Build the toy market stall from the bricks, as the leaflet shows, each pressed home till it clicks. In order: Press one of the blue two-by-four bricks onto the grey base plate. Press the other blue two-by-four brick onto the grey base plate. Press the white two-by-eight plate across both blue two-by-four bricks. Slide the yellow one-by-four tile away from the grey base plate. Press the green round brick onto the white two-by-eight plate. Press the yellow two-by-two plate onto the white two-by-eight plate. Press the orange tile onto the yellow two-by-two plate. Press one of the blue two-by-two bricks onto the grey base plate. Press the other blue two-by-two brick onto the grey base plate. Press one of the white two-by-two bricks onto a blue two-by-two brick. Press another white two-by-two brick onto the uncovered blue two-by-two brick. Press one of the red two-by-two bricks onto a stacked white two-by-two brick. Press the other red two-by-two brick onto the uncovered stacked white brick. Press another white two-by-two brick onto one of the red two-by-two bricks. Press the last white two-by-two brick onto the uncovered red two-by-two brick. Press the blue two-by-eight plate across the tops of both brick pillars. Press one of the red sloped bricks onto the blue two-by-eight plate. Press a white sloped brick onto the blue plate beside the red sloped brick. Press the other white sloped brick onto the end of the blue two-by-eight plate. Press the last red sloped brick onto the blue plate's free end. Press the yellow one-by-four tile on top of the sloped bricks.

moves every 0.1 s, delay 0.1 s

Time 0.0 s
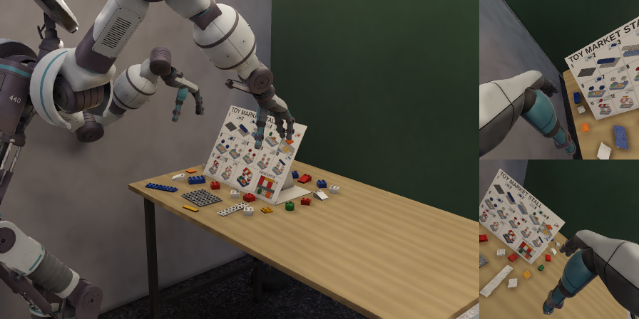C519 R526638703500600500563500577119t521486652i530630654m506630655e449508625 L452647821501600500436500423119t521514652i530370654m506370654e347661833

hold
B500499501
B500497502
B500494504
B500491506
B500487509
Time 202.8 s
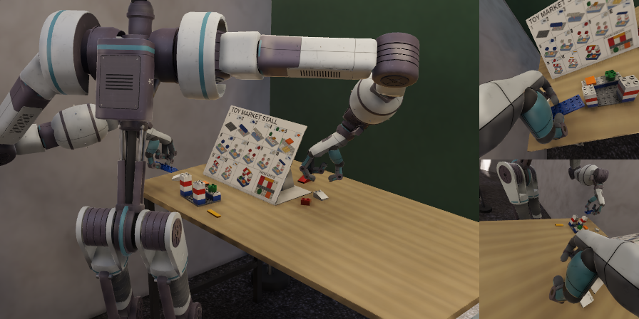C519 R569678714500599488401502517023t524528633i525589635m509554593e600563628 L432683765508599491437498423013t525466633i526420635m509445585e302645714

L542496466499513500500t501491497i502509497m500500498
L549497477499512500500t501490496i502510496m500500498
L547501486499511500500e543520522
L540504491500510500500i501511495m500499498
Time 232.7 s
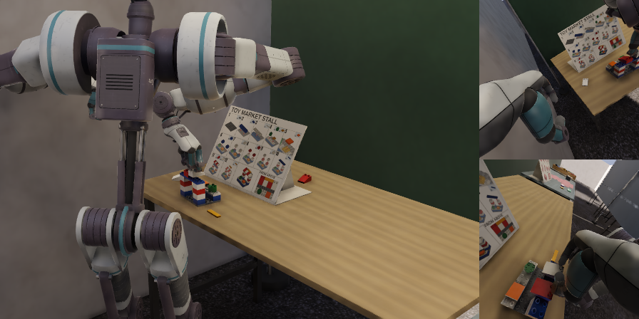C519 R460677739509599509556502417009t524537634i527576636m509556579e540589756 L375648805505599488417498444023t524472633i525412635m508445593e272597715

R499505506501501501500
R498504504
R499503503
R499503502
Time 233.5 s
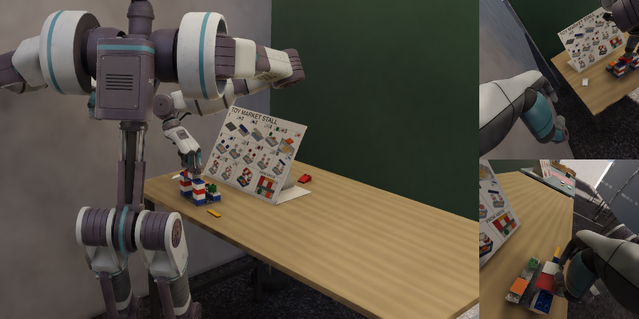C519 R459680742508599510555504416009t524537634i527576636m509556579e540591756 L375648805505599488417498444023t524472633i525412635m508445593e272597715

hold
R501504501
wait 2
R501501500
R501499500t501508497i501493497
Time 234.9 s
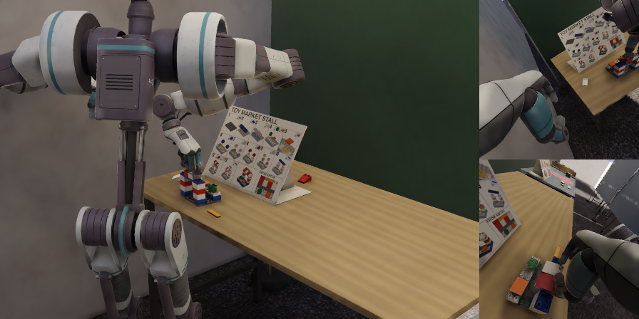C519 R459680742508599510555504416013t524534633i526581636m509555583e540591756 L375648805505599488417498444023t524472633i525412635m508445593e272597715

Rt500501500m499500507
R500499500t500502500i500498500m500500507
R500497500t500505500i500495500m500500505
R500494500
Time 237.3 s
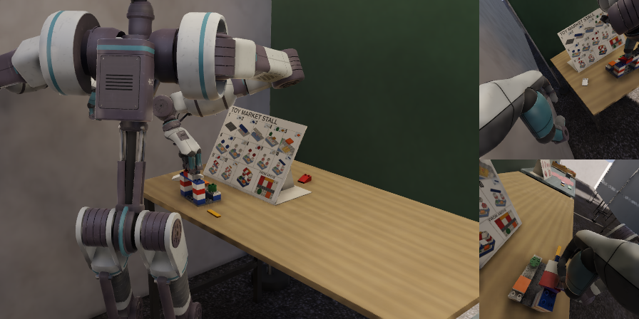C519 R459681743508599509555503416000t524550630i528564634m509555584e540591756 L374648804505599488417498444023t524472633i525412635m508445593e272597715

R501504499t502512496i502488493m500500496
R501497499
R501492499t501505499i500496497m500500502
R500486502500501499500t501492501i498509500m500500507
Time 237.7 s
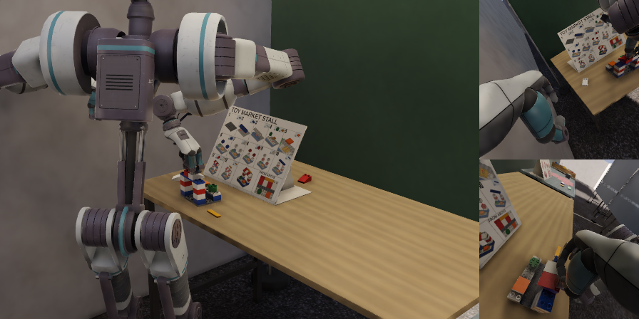C519 R460680743509599509555503416000t524550631i530563634m509555580e540591756 L375648805505599488417498444023t524472633i525412635m508445593e272598715

R497481511500505500500t501484502i498517501m500500511
R493480522499509500500t500483503i498514501m500498507
R489492536499513500500t499487503i497514501m500500506
R485507547500515500500t500494500e486502507
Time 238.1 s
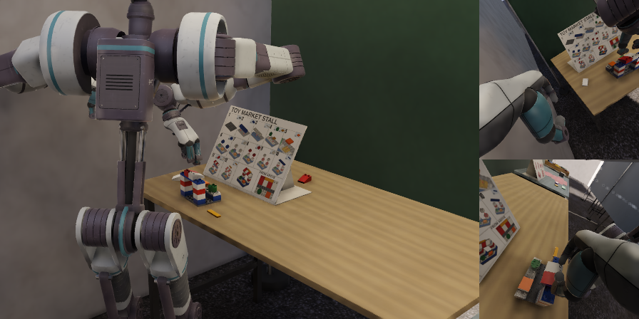C519 R458673749510599508547502412011t524535633i527579635m509553590e541587757 L375648804505599489417498444023t524472633i525412635m508445593e272597715

R484518551500516500500i499505500e481508508
R484521552500516500500e479511507
R484523550501516500500e478515506
R484524550501516500500e476515506
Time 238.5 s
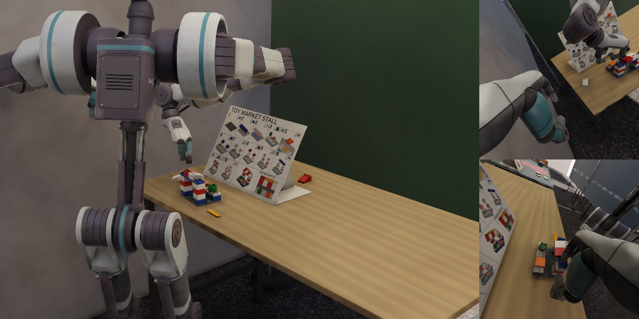C519 R452679768512599504528501404019t524531633i525586635m509554593e533590760 L375648805505599488417498444023t524472633i525412635m508445593e272597715

R484524550501516501500e474515507
R485523550502516501500
R486521545502514500500
R488518537501512500500
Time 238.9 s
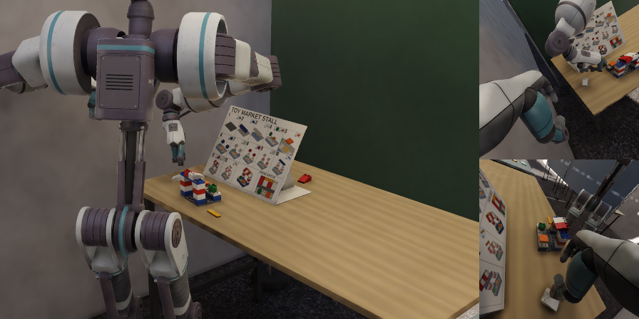C519 R445689791512599501501501400019t525531633i525586635m509554593e522596763 L375648805505599488417498444023t524472633i525412635m508445593e272597715

R492513526502507500500
R495508516502503500500
R497504507
hold
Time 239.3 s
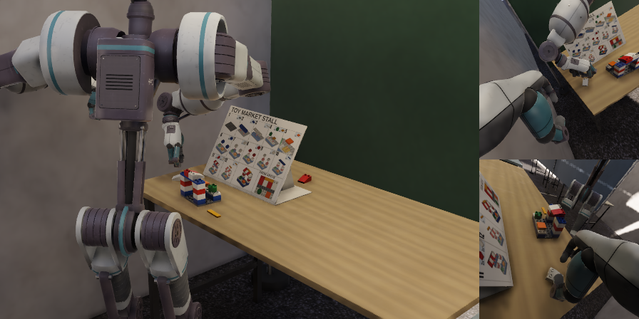C519 R441693801513599500492501400019t525531633i525586635m509554593e513601764 L375648805505599488417498444023t524472633i525412635m508445593e272597715

hold
hold
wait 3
R503503499t499503500i500497500e501498500
R505508497t500505500i501495500e503500499
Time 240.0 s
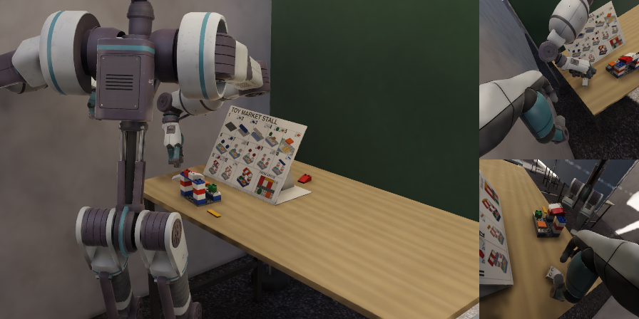C519 R441694801513599501492502400019t525531633i525586635m509554593e513601764 L375648805505599488417498444023t524472633i525412635m508445593e272597715

R507516496500499500500e503506497
R506523495i500497500e501511496
R504519498t500501500
R501513500t500497500
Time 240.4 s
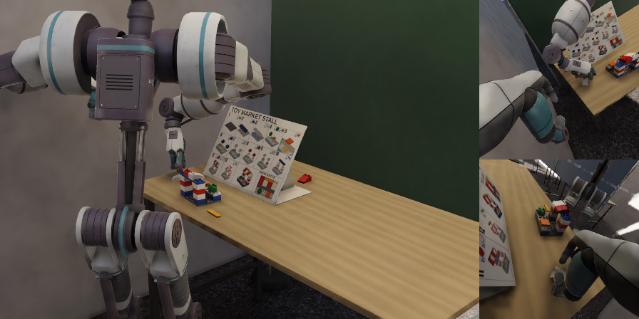C519 R444699800513599501493502400012t524535633i526581635m509554593e513603763 L375648804505599488417498444023t524472633i525412635m508445593e272597715

R500507500t500500499i501497499m500500499
Rt500499500i500499500m499500500
Rt500501500i500499500m499500500
Rt500503499i500497499m500500498
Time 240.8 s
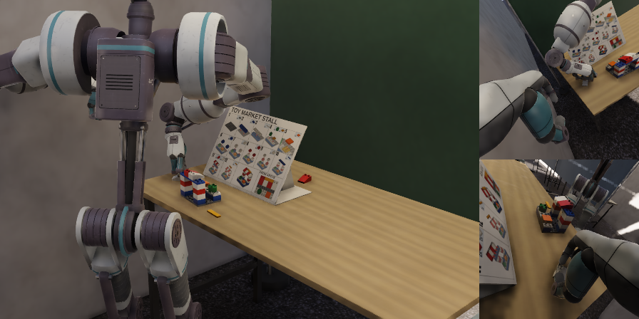C519 R444703800513599501493502400011t524535633i526579635m508554592e512605763 L374648805505599488417498444023t524472633i525412635m508445593e272597715

Rt500502500i500498500m501500500
Rt500504501i501496501
Rt500499501i500501501
Rt500503499i500497499m500500499
Rt501506497i501494496m500499496
Rt501510496i502490496
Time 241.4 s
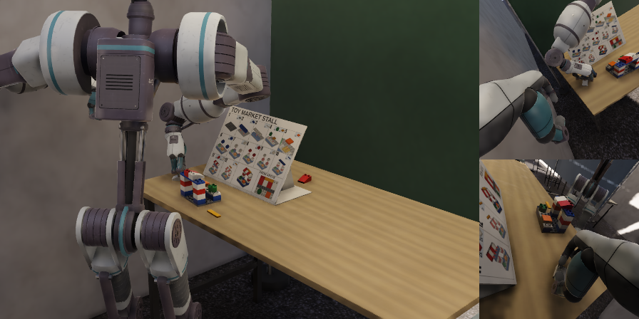C519 R444703800513599501493502400008t524537633i526577635m509554592e512605763 L375648805505599488417498444023t524472633i525412635m508445593e272597715

Rm500500496
Rm500500496
Rm500500496
Rm500500496
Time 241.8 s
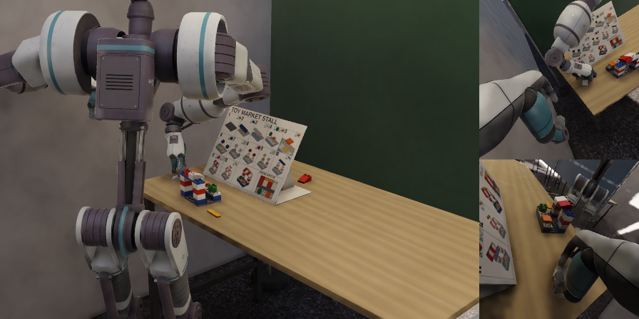C519 R444703800513599501493502400008t525537633i527577636m509554587e512605763 L375648805505599488417498444023t524472633i525412635m508445593e272597715

Rm500500496
hold
R500497500m500501497
R500492500
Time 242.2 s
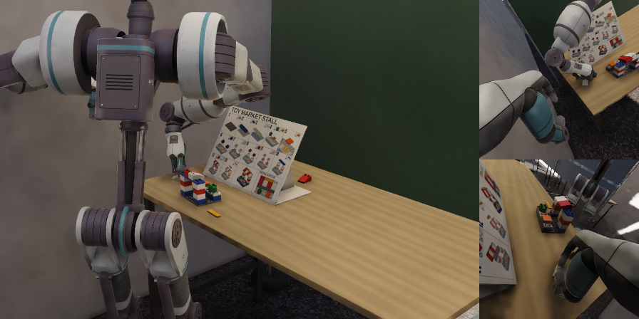C519 R444703800513599501493502400008t525537633i527576636m509554582e512605763 L375648805505599488417498444023t524472633i525412635m508445593e272597715

R500488500500504500500
R501487499500509500500m500501498
R501488498500514500500
R500488496500517501500e518496495
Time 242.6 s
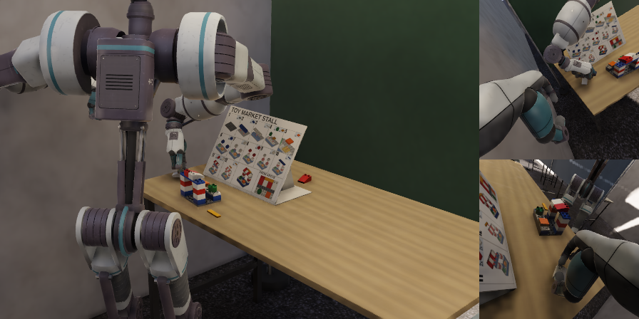C519 R444699800513599501487503401008t525537633i527576636m509555580e515603763 L374648805505599488417498444023t524472633i525412635m508445593e272597715

R501488495500518501500e521496494
R501488494500519500500e523497493
R502491492499519500500e525500491
R501490492499519501500e526499490
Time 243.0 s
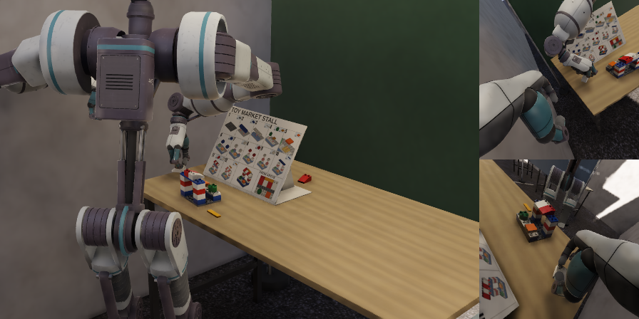C519 R444694798513599498462503408008t525537633i527576636m509556578e524602760 L375648805505599488417498444023t524472633i525412635m508445593e272597715

R501489491500519501500
R502491490500519500500
R502492490500519501500
R501492490500519501500
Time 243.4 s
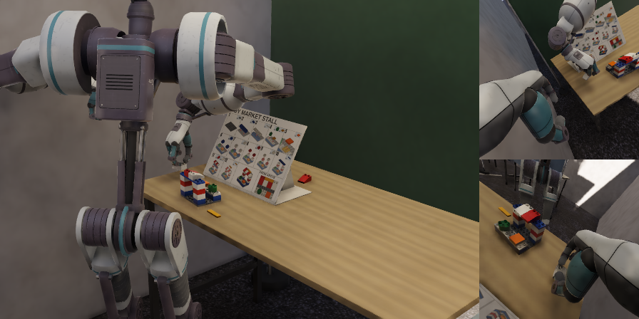C519 R445690794512599495438503422008t525537633i527576636m509556578e535601756 L375648805505599488417498444023t524472633i525412635m508445593e272597715

R502493489499519501500e526497486
R502493489499519501500
R502493489500519500500
R502494488500519500500
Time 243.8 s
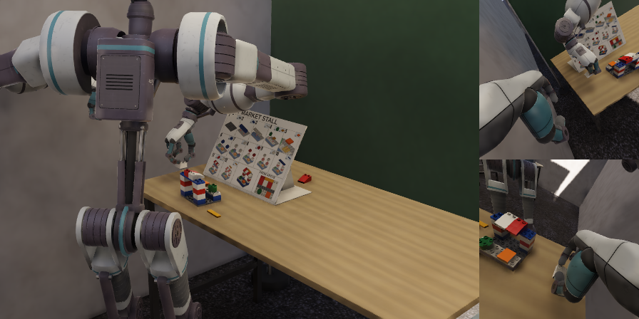C519 R445686789509599491418502442008t525537633i527576636m509556578e546600750 L375648805505599488417498444023t524472633i525412635m508445593e272597715

R502494489500519501500
R502494489500519501500e524495483
R502495488500519501500e523493484
R502494488500519500500
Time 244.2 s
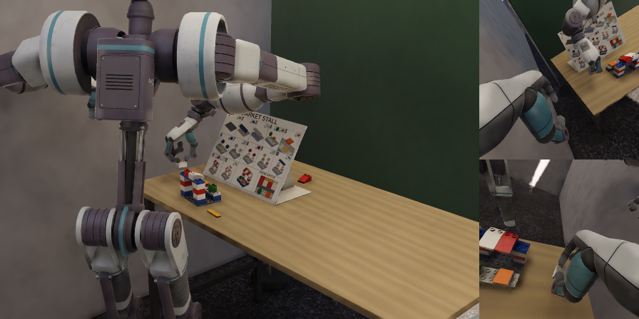C519 R446684784507599489406503467008t525537633i527576636m509556578e556599743 L375648805505599488417498444023t524472633i525412635m508445593e272597715

R502496487500519500500
R502494488500519501500
R502494488500519501500
R502495488500519500500
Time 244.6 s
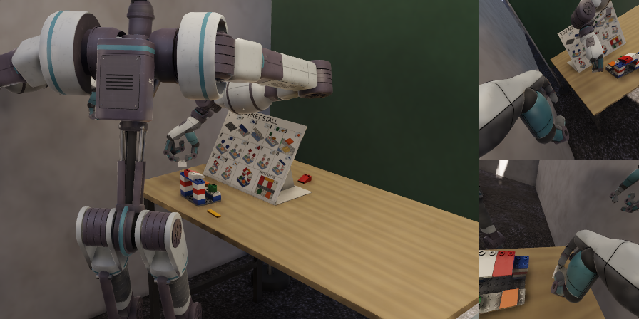C519 R446682779503599488400503495008t525537633i527576636m509556578e564596736 L374648805505599488417498444023t524472633i525412635m508445593e272597715

R502495488500519500500e516491486
R502495488500519500500e516492486
R502495488500519500500e515495485
R502496487500519500500
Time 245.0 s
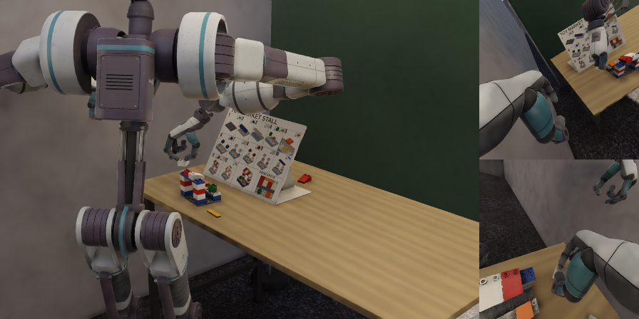C519 R447679774500599487403503523008t525537633i527576636m509556578e571593730 L375648805505599488417498444023t524472633i525412635m508445593e272597715

R502495487500519501500
R502496487500519500500
R502496487500519500500
R501496487501519500500
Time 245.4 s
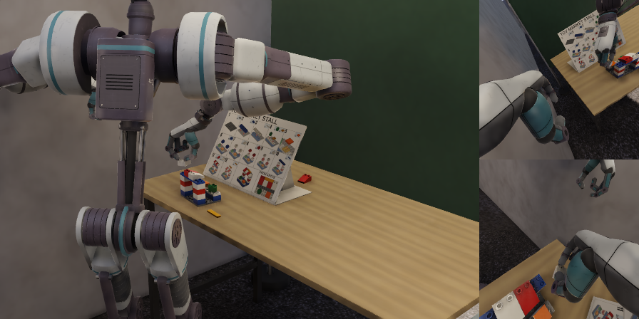C519 R448677768496599488413502549008t525537633i527576636m509556578e577595723 L375648805505599488417498444023t524472633i525412635m508445593e272597715

R502497487500519500500
R502497487500519500500
R502498487500518500500
R502499487500516499500
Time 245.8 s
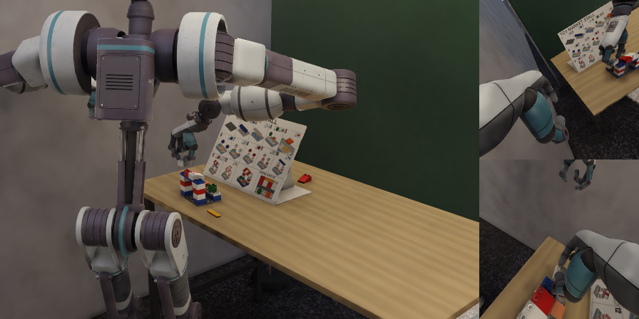C519 R448676763492599489430502571008t525537633i527576636m509556578e580602715 L375648805505599488417498444023t524472633i525412635m508445593e272597715

R501501490501512499500
R500506493501507500500
R500507496
hold
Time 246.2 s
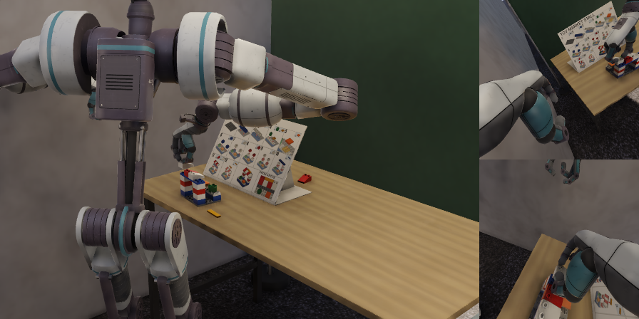C519 R449676759491599492444502583008t525537633i527576636m509556578e580608710 L375648804505599488417498444023t524472633i525412635m508445593e272597715

R500501500
hold
hold
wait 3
R502500497500502499500
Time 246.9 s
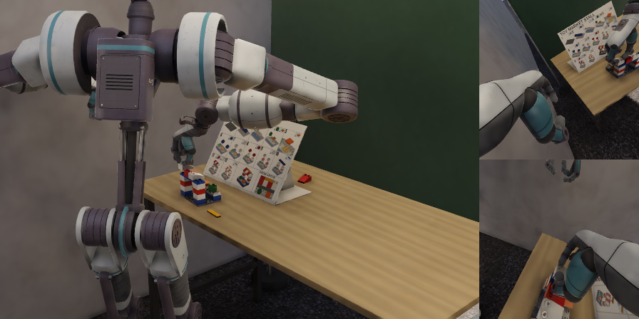C519 R449677758491599492444502583008t525537633i527576636m509556578e580609709 L375648805505599488417498444023t524472633i525412635m508445593e272597715

R503501494501503498500
R503502494e502500497
R503504495
R502504498
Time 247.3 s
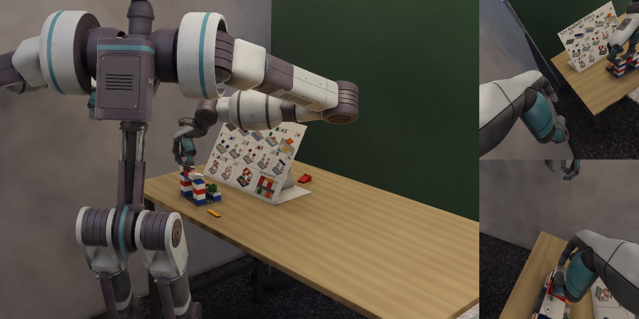C519 R450678756492599493446502584008t525537633i527576636m509556578e580609708 L375648804505599488417498444023t524472633i525412635m508445593e272597715

R501504499
R500503500
R500504500
R500504499
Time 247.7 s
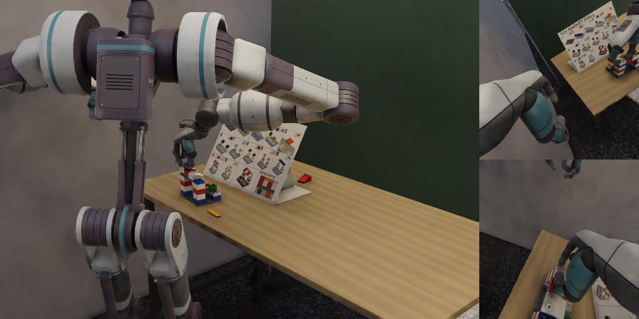C519 R450679756492599493446502584008t525537633i527576636m509556578e581609708 L375648805505599488417498444023t524472633i525412635m508445593e272597715

R500504500
hold
R501503500
hold
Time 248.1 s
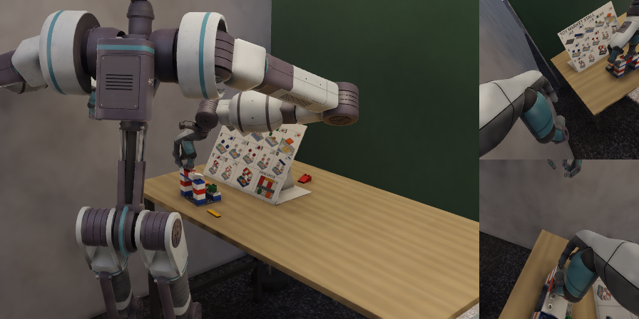C519 R450680756492599493446502584008t525537633i527577636m509556578e580610707 L374648804505599488417498444023t524472633i525412635m508445593e272597715

hold
R501501500
Rt501508497i501493496
R501500500t500503499i500498499
Rt500499500i500501500
hold
Rt500498500i500501500
Rt500498500i500502500
Rt500496500i500503500
hold
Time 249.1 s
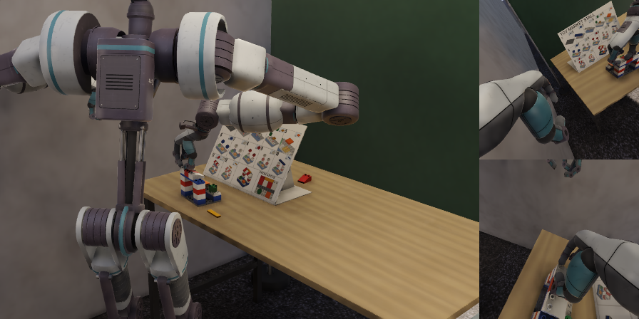C519 R451680756492599493446502584011t525536633i527578636m509556578e581610707 L375648805505599488417498444023t524472633i525412635m508445593e272597715

Rt500498500
hold
R500499500t499501500i499498499m500499515
R500496500t500504500i500495499
R500494500t500505500i500495500
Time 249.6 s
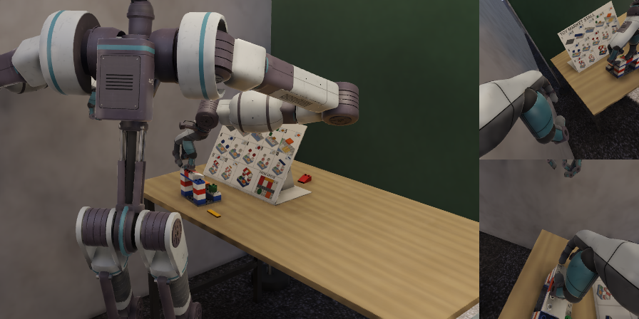C519 R451680756492599493446502584013t524534633i527580635m509555582e581610707 L375648805505599488417498444023t524472633i525412635m508445593e272597715

R501495501i500496500
R502497501t500503500i500496500
R503499501499500501500t500502500i501495500
R503500501t500503500i501495500
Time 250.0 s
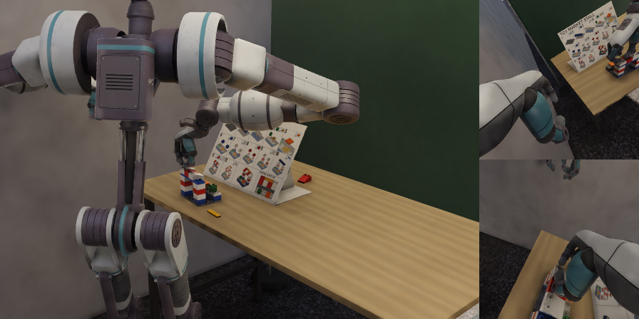C519 R451678756492599493446502584006t524538633i527574635m509555593e581609707 L375648805505599488417498444023t524472633i525412635m508445593e272597715

R502501501t500504500i501495500
Rt499504500i500495500
Rt500504500i500496500
R500501500t500504500
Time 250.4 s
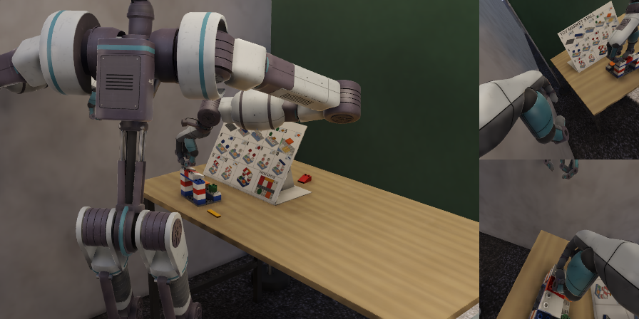C519 R452678756491599492446502584000t524542633i528568635m509555593e582608707 L375648805505599488417498444023t524472633i525412635m508445593e272597715

R500504500t500505500
R500507500t500505500
R500509500t500505500
R500509500t500500499
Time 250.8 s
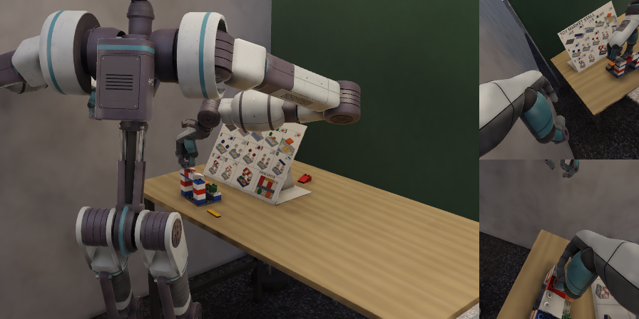C519 R452680756491599492446502584000t524547633i528565635m509555593e581609706 L375648805505599488417498444023t524472633i525412635m508445593e272597715

R501511500t501503498i501497499m500500498
R501514500499500500500t501506497i501494498m500499496
Rt501509496i501493497
Rm500500496
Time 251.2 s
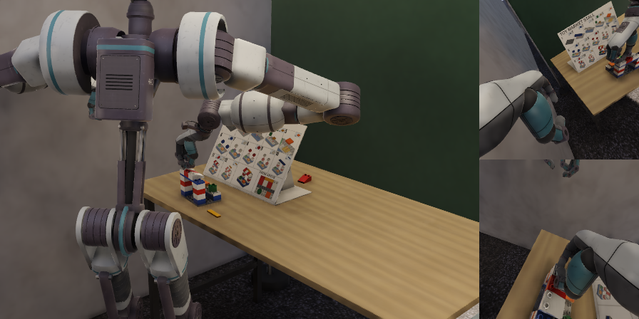C519 R451681757490599492446501584000t524548631i529563632m509554591e581610706 L375648804505599488417498444023t524472633i525412635m508445593e272597715

Rm500500496
Rt502508498m500500496
R501510499t502510497i501492498m500500496
R501505499t503513495i502489496m500500496e499499503
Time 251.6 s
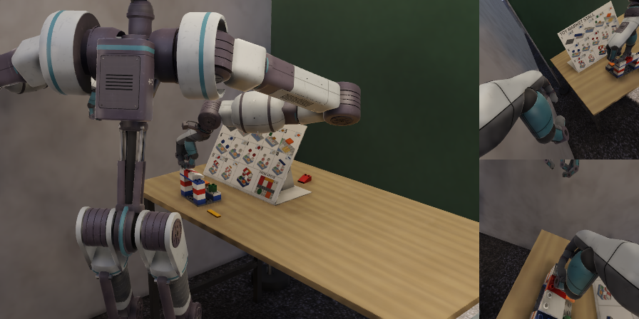C519 R451681757490599492446501584000t523549631i528563632m509554586e582610706 L375648804505599488417498444023t524472633i525412635m508445593e272597715

R501498499i502490496
R501493499t502505497i501497498m500500501
R501486499t501492500i498511501m500501505
R507475501t501483501i498516501m500500505
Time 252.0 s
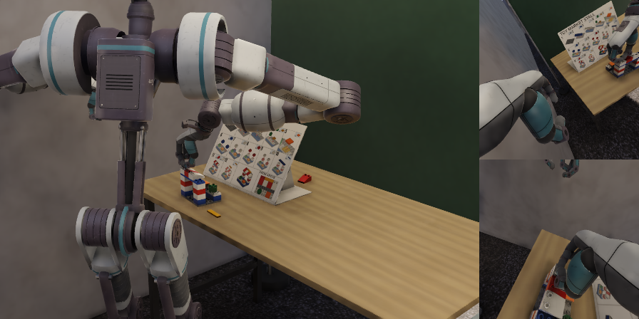C519 R452680756491599491446502584000t524549632i528563634m509554583e582608706 L374648805505599488417498444023t524472633i525412635m508445593e272597715

R515467502500499500500t500483502i497520502m499500508
R530466505500498500500e522463482
R542469506500498500500m500500504e527458471
R550473508500498500500
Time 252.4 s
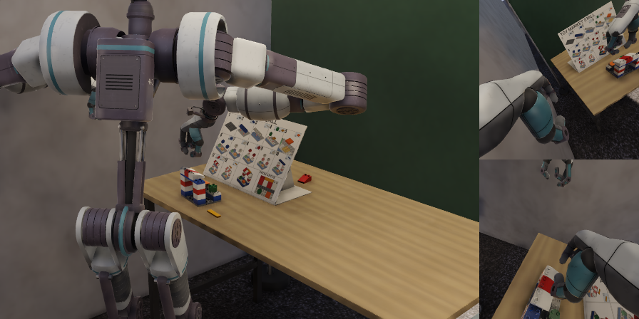C519 R458667757491599492445502583016t524532633i525584635m508554592e587599703 L374648805505599488417498444023t524472633i525412635m508445593e272597715

R552478507499498500500t500499500
R553480508499498500500
R554481509499498500500
R554481509499497500500
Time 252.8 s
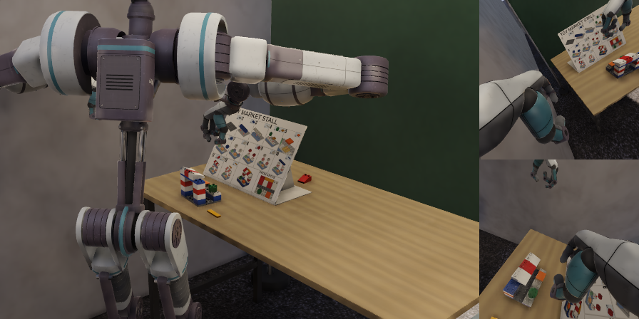C519 R480657760491599492442502582018t524531633i525586635m509554593e598583685 L375648805505599488417498444023t524472633i525412635m508445593e272597715

R553481509
R552480510500498500500
R552481512500498500500e505482471
R552480516500498500500
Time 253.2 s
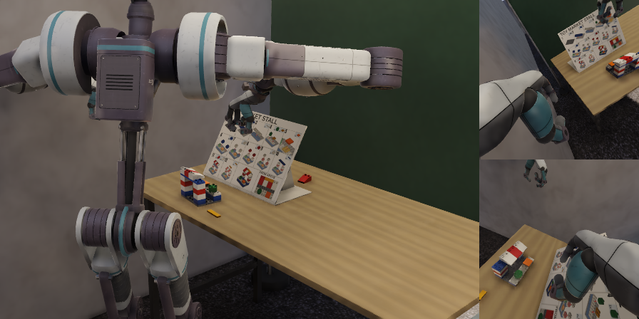C519 R503649764491599491440502580019t524531633i525586635m509554593e602575668 L375648805505599488417498444023t524472633i525412635m508445593e272597715

R551480519499498500500
R549482522499498500500
R547481525500497499500
R547481526500497499500
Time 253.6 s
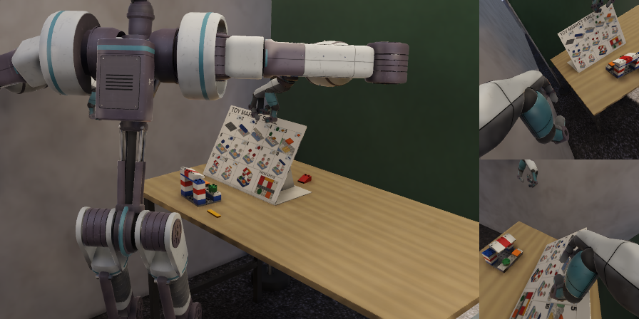C519 R522641771491599491438502578019t524531633i525586635m509554593e603570661 L375648804505599488417498444023t524472633i525412635m508445593e272597715

R546481527
R546481528500498500500
R545481528
R546483529500498499500e498497519
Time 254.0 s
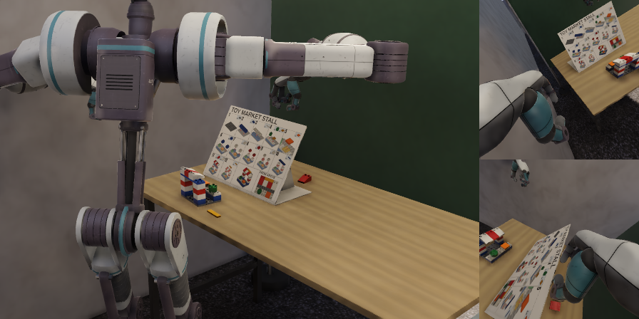C519 R544632783492599491434502575019t524531633i525586635m509554593e603569664 L375648805505599488417498444023t524472633i525412635m508445593e272597715

R546490528499498499500e497497523
R542506526500498499500
R536526522500498499500
R524544514500498499500
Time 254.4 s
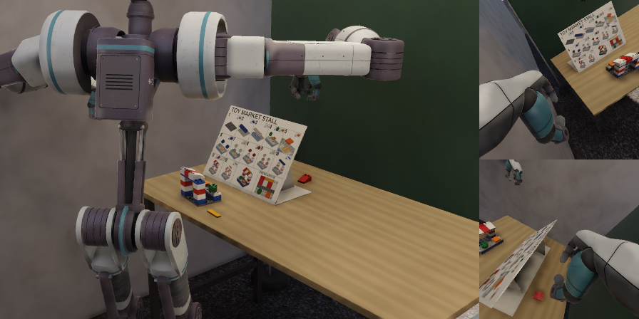C519 R563628795492599490432502573019t524531633i525586635m509554593e602569672 L374648805505599488417498444023t524472633i525412635m508445593e272597715

R511553507500498499500
R503558501500498499500
R500558499500498499500e497514509
R500558499501498499500e497514510
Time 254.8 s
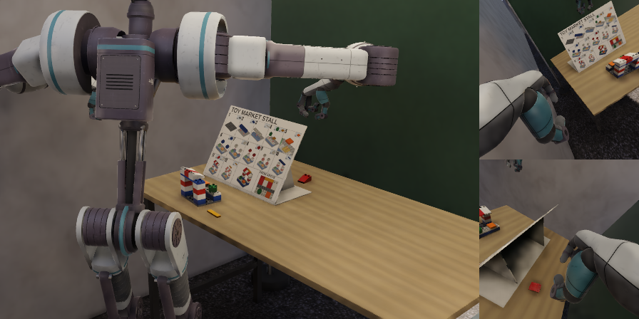C519 R570649799492599489430502571019t524531633i525586635m509554593e600576679 L375648805505599488417498444023t524472633i525412635m508445593e272597715

R499557501501498500500e495517511
R500557500501498500500e494520512
R500556500501498499500e493520513
R500553499e493521513
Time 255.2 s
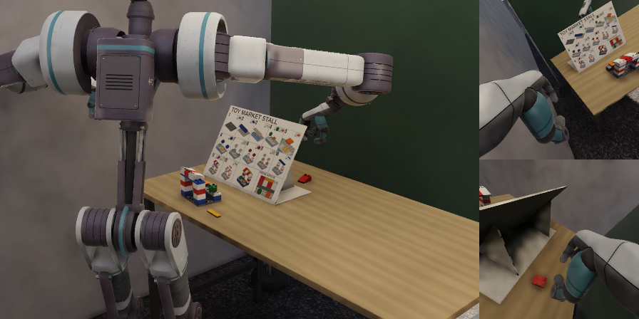C519 R570673799493599490427502569019t524531633i525586635m509554593e598583683 L374648805505599489417498444023t524472633i525412635m508445593e272597715

R500543500500499500500e493518511
R500529500
R499518500
R500508500
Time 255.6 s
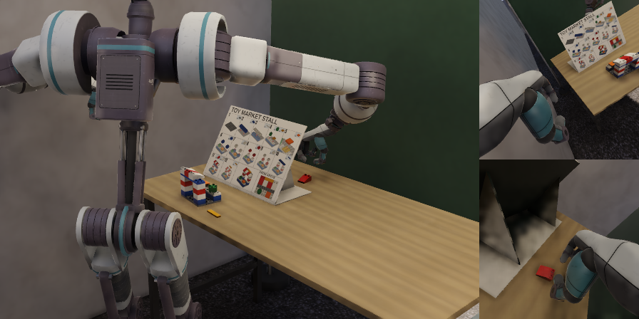C519 R569692799493599489426502567019t524531633i525586635m509554593e595590688 L375648805505599488417498444023t524472633i525412635m508445593e272597715

hold
hold
hold
hold
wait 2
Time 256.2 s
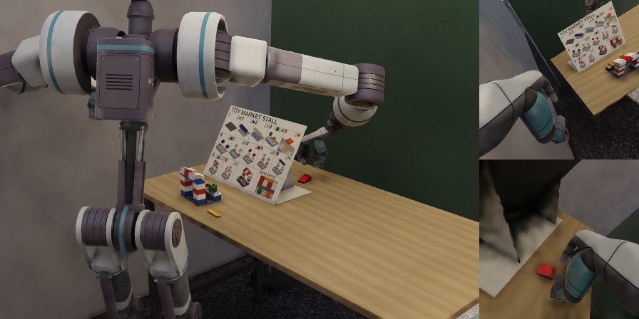C519 R569694799493599489426502568019t524531633i525586635m509554593e595591689 L375648805505599488417498444023t524472633i525412635m508445593e272597715

R497503499t500504500i500496500
R494508499t500505500i501495500
R492517498500499500500i501495500
R493522498
R496521498t500499500i500499500
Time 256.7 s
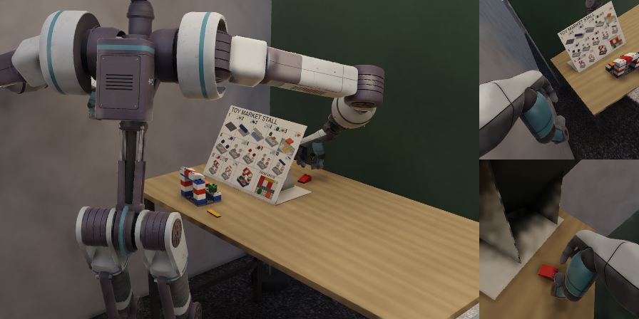C519 R567697799493599489426502567012t524535633i526581635m509554593e594593689 L375648804505599488417498444023t524472633i525412635m508445593e272597715

R499514500t500499499i500498499m500500499
R500507500t500498500i499500500m500500501
Rt501500500
Rt500503499i500498499m500500499
